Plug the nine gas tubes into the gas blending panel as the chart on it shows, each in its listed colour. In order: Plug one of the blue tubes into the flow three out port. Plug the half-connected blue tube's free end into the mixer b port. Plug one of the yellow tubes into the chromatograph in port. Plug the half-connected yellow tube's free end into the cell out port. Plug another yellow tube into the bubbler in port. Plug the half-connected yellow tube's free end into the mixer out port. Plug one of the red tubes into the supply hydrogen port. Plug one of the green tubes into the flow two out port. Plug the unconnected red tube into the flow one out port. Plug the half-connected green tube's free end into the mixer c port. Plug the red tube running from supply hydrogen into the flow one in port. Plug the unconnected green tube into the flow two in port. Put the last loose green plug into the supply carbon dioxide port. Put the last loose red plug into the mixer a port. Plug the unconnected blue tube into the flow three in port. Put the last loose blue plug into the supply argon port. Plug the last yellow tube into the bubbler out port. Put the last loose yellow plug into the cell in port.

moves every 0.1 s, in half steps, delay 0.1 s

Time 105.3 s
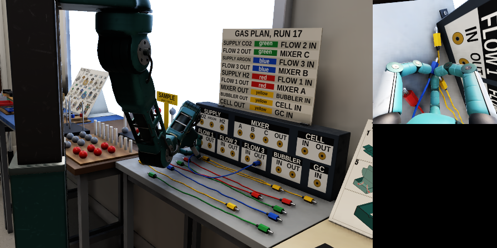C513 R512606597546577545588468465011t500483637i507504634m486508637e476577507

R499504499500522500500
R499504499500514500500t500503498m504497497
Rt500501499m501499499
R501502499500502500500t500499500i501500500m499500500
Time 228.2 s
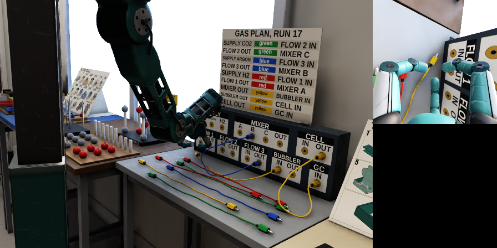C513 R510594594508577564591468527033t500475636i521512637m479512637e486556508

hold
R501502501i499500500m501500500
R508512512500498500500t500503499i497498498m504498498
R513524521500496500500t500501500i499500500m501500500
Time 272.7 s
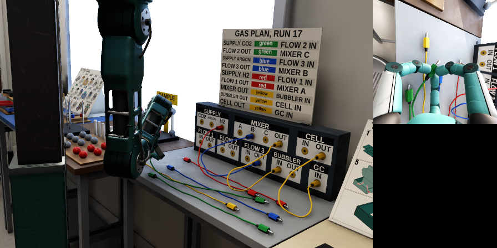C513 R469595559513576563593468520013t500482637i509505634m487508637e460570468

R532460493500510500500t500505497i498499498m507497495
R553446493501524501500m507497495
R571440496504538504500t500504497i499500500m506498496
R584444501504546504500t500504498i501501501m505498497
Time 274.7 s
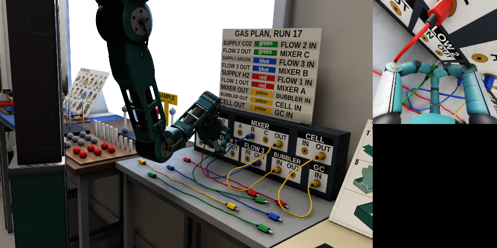C513 R536594571554575537574477437009t500483637i505503631m487508637e478566490

R519536512
R512522508t500505497i502501502m506496496
Rt500506497m507496496
R500500500i500500501m508496495
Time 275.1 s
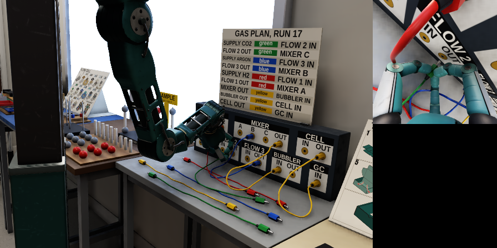C513 R539599572554575537574477437010t500483637i506504633m486508637e479565491

Rt500507496i499499500m509495495
Rt500505497i500500501m507496496
R505500506t500506496m508496495
R511502512500498500500t500507496i499499500m509495494
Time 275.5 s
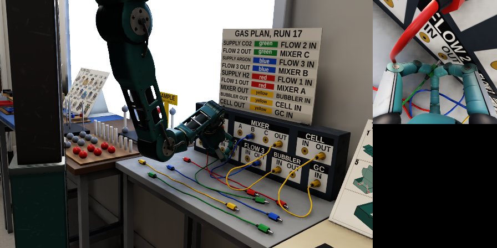C513 R540599573554575537575477437010t500483638i506504633m487508638e479565491

R512500511i498499499
R509500508
R508500506t500508495
R507500505503500497500
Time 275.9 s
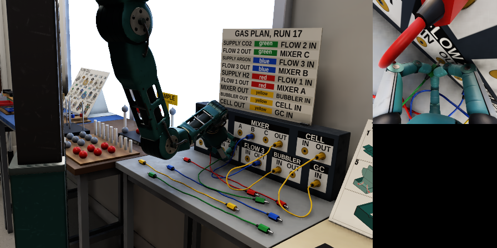C513 R542599575554575538575477438009t500483638i505503633m487508638e481564493

R505496503514498485500
R501494501523494472500
R501492501528492465500t500508495i499499500m510494493
R504490502526494466500m509495494
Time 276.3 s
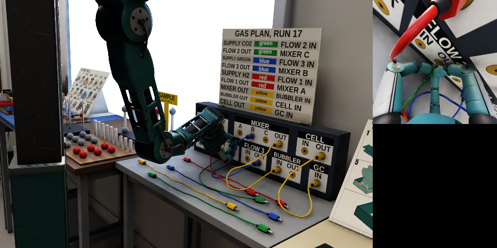C513 R542598575564560549573473437008t500484638i505503632m487508638e475567486

R507494502517496480500m510494493
R507496505m510494494
R510496505m511494493
R510498505t500509494i499499499m512493492
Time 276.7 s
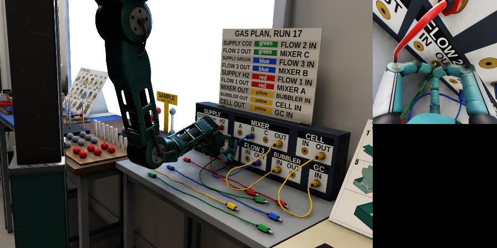C513 R543597576567550554572471437008t500484638i504502632m486508638e473568484

R507498505t500510494i498499498m513493491
hold
hold
R505498503
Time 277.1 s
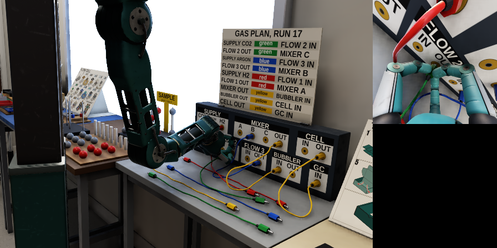C513 R543597576567550554572471437008t500484638i503502631m486508638e473568484

hold
R504498502t500507495i502501501m509495493
Rt500501497i509505504m502499496
R503498500t500497499i514508505m497502498
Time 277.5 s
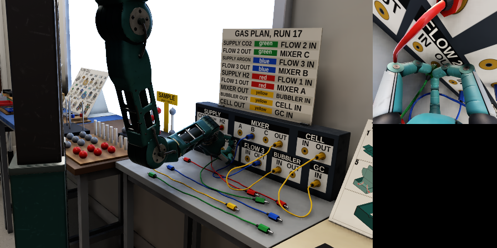C513 R543597576567550554572471437009t500483638i505503632m486508638e473568484

R503498500502500496500t500496499m496502498
R499502499503496482500t500496499m496502499
R496508498503492468500t500498499i504502501
R493510498505492461500m499501500
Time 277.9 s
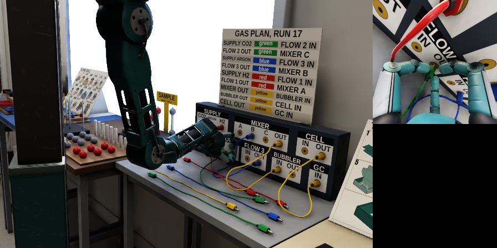C513 R543597576572540557569463438024t500479636i517510636m482510636e471569482

R493510498507492459500
R495512497504492459500
R497510497504494462500t500503500i498499500m502499500
R497506500503498476500t500505500i496498500m504498500
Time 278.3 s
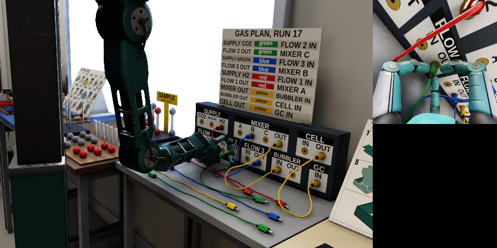C513 R542598575577515562559446440024t500480636i518510636m482510636e467570478

hold
Rt500504501i496497500m504498501
Rt500498500i496497500m499500500
Ri496497500
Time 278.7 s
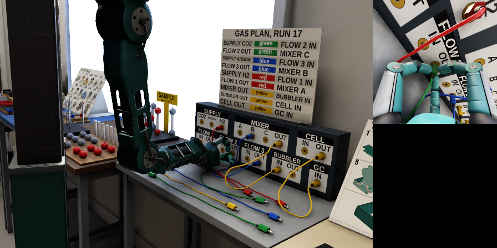C513 R542598575578512562557444440016t500484637i513507637m485509637e467570478

Ri496497500
Rt500499500i496497500
Ri496497500
Rt500503499i496498497m504498498
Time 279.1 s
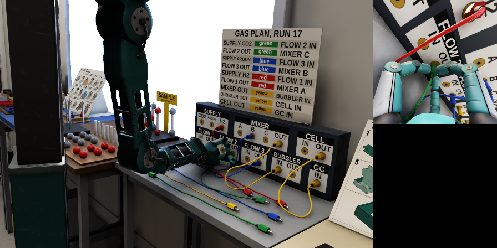C513 R542598575578512562557444440015t500482636i509505637m484509636e467570478

Rt500510494i487493489m513492491
Rt500517489i480488479m521488483
Rt500518487i477487476m522487480
R501504501
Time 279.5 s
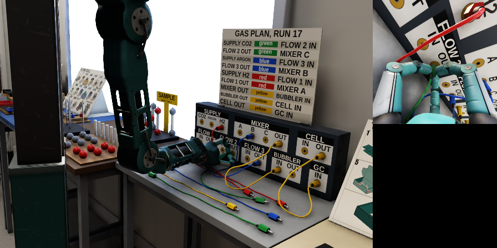C513 R542598575578512562557444440011t500484636i508505636m486508635e467570478

R504504502t500518487m523487480
R507504505
R509506508501500499500
R514506509
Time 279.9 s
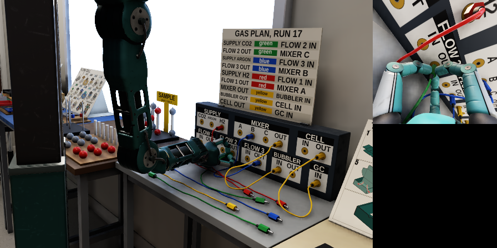C513 R542598576577511562557444439011t500484636i508505636m486508635e468570478

R516504512
R519504515499500499500
R523506517500500497500
hold
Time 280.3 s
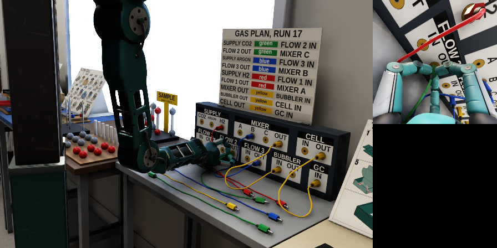C513 R542598576577510563556444439011t500485635i508505636m486508635e468569479

Ri477487478m523487481
R516504512t500512491i484491485m517490487
R514504509t500501498i499500496m505497497
R511504506t500493501i511506500m495503501
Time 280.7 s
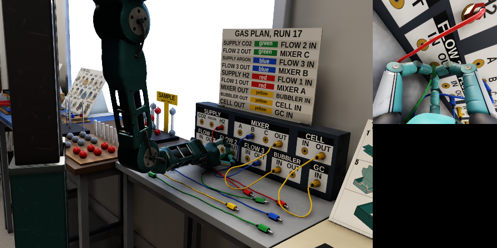C513 R543598576577510563556444439011t500484635i508505635m486508635e468569479

R508504506t500492502i513507501m494504502
R504502504t500492503i513508503m492505503
Rt500494502i506503502m494504503
Rt500495501i501501501m496503502
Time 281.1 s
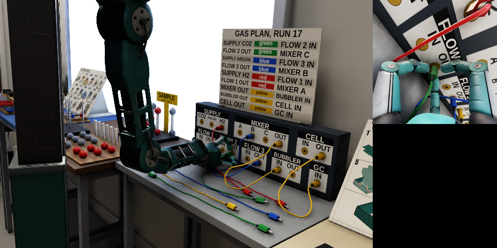C513 R544598576578510562556444439032t500476637i521512636m479512637e468569479

hold
R500502500t500498500
Rt500499500
Rt500503500i497498500m503499499
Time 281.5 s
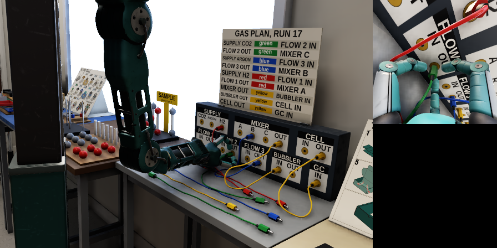C513 R544598576578510562556444439034t500474637i520512637m477513638e468569479

R496502498499500501500t500503499i497498499m504498498
R493502495t500508496i491495494m511494493
R493500495t500504500i499499500m503498500
R496500498499500501500t500503498i494497497m505497497
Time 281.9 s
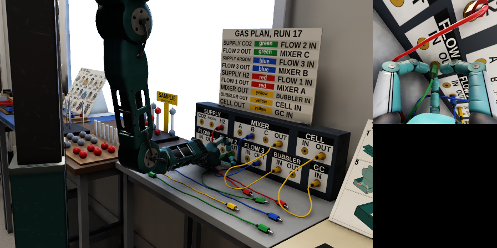C513 R542598576577511562557444439020t500480634i514508634m485509634e467570478

R499500499t500498502i503502503m498501503
Rt500499502
hold
Rt500502501i498499501m501499501
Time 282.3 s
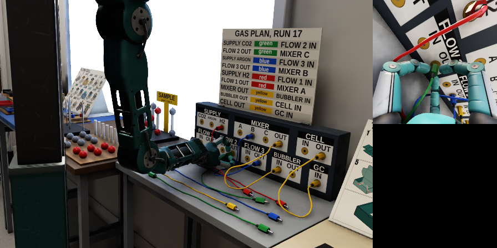C513 R542598575577512562557444440023t500479637i517510636m483510636e467570478

Rt500506499i496498500m504498500
Rt500506499
Rt500505500i496497500m504498500
Rt500499500i496498500m500500501
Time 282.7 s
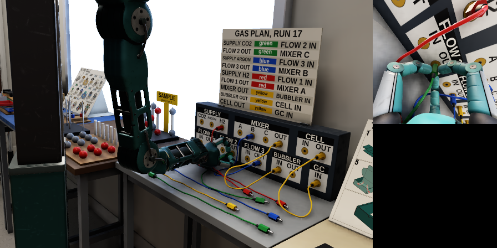C513 R542598575577512562557444440014t500485637i513507636m486508637e467570478

Ri496498500
Rt500500499i499500500m501499500
Rt500508495i492495493m510494492
Rt500514492i485491487m517490486
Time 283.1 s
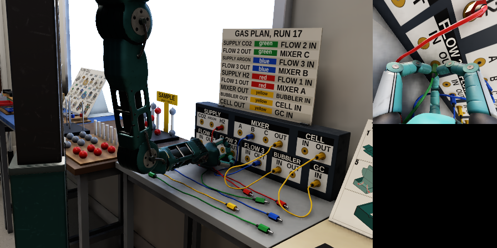C513 R542598575577512562557444440012t500484636i511506637m487508637e467570478

Rt500514491i483490485m518490485
Rt500514491i482490484m518490485
R501502501t500515489i480489481m520488482
R504502502t500517488i478487479m522487480
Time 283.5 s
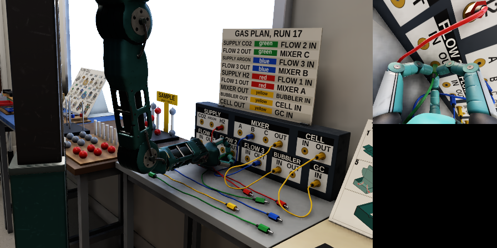C513 R542598576577512562557444440010t500486636i511506636m488507636e467570478

R505500503t500518487i477487478m523487479
R508500506499500501500
R512500511
R516500512497502503500
